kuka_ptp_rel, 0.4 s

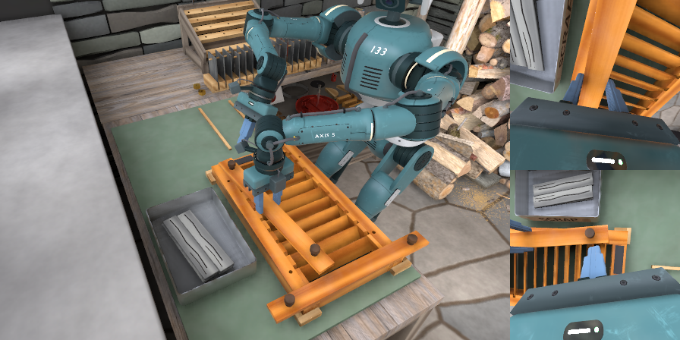R joints 102 6 -95 79 -103 74 -119, 561 68 978, 48 13 -87, 26 -96 0, 0. L joints 105 33 -112 65 107 -83 -55, 584 257 919, -1 0 -100, -99 -12 1, 41. Torso joints 323. Base. Camera 883 771 1544, -34 -67 -66, -89 46 0

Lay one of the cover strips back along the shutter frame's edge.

R: PTP_REL {A1 0.00, A2 0.06, A3 0.00, A4 0.08, A5 -0.01, A6 -0.01, A7 0.02}
R: GRIP(0.3)
L: PTP_REL {A1 -2.71, A2 -1.20, A3 0.68, A4 -1.03, A5 -1.21, A6 1.87, A7 -3.76}
L: GRIP(31.6)
